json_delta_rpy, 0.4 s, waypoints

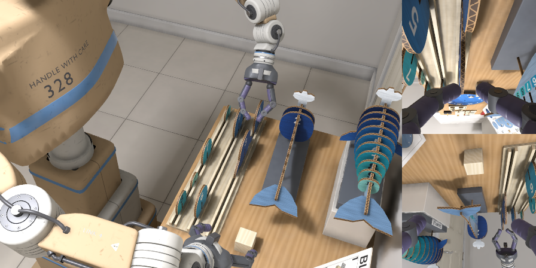R 543 -159 209, 11 73 -67, -99 15 0, 89, tips 0 -53 146, 0 53 146. L 449 275 140, 12 -66 -75, 98 18 1, 15, tips 0 16 146, 0 -16 146. Base. Camera 678 -601 1007, -28 63 -73, 91 41 0

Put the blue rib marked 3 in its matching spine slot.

{"right": {"position": {"x": 0.2, "y": -0.9, "z": -0.1}, "rotation": {"roll": -0.1, "pitch": 0.1, "yaw": 0.0}, "thumb": {"thumb_x": 0.0, "thumb_y": -0.1, "thumb_z": 0.0}, "index": {"index_x": 0.0, "index_y": 0.3, "index_z": 0.0}}, "left": {"position": {"x": -4.5, "y": -2.0, "z": -2.7}, "rotation": {"roll": -0.4, "pitch": 0.4, "yaw": -7.0}, "index": {"index_x": 0.0, "index_y": -0.1, "index_z": 0.0}}, "base": {"forward": 0.1, "left": 1.0, "turn_left": 0.0}}
